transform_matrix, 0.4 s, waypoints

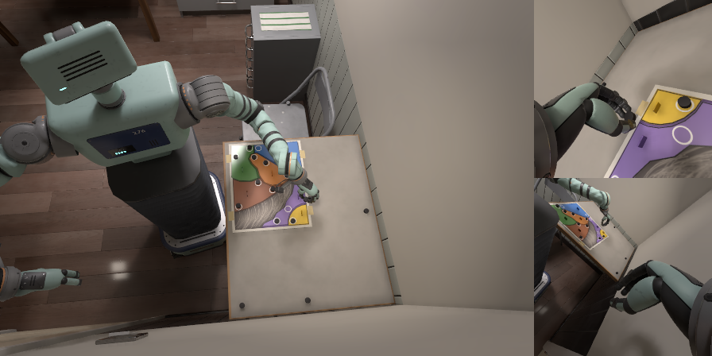R 401 -198 359, 0 1 -100, 27 96 1, 15, tips 13 25 105, 18 53 105, 3 54 105. L 303 494 59, 10 -4 -99, -61 -79 -3, 13, tips 12 -26 104, 20 -53 105, 5 -51 105. Base. Camera 572 207 1137, -33 15 -93, 30 95 4
right matrix: -0.964 0.265 -0.001 0.401 0.265 0.964 0.007 -0.198 0.002 0.006 -1.000 0.359; gripper: 0.015; thumb: 0.013 0.025 0.105; index: 0.018 0.053 0.105; middle: 0.003 0.054 0.105
left matrix: 0.789 -0.607 0.095 0.303 -0.606 -0.794 -0.041 0.494 0.101 -0.025 -0.995 0.059; gripper: 0.013; thumb: 0.012 -0.026 0.104; index: 0.020 -0.053 0.105; middle: 0.005 -0.051 0.105
base: 0.000 0.000 0.000

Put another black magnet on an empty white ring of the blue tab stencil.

right matrix: -0.964 0.266 0.001 0.401 0.266 0.964 0.006 -0.198 0.001 0.006 -1.000 0.359; thumb: 0.013 0.026 0.104
left matrix: 0.791 -0.605 0.089 0.195 -0.604 -0.796 -0.045 0.513 0.098 -0.018 -0.995 0.051; gripper: 0.000; thumb: 0.012 -0.032 0.103; index: 0.020 -0.050 0.105; middle: 0.005 -0.050 0.105
